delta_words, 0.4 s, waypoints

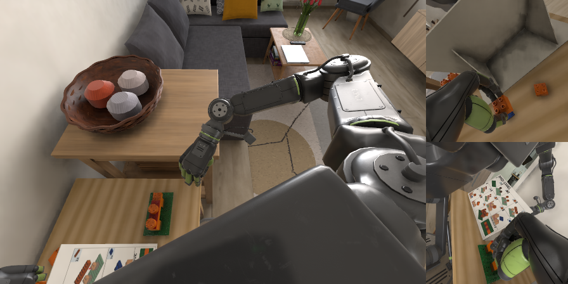R -46 497 168, -14 94 -30, -52 -33 -79, 0, tips 21 44 80, 17 48 125, 6 43 74, -10 40 67, -22 39 60. L -470 597 -94, -7 100 -4, -99 -7 8, 26, tips 15 -25 124, 24 -66 125, 6 -66 126, -10 -43 56, -22 -41 51. Base. Head -26 58. Camera 1424, 0 85 53, 100 0 0

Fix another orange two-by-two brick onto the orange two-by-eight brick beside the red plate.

R right 0 tipaway 0t500500500i500499500m500500500r500500500l500500500 L right 69 up 13 away 127 tipnear 1 ccw 1 tipright 1 close 15t501475492i499511497m499513495r500500500l500500500 B500500500
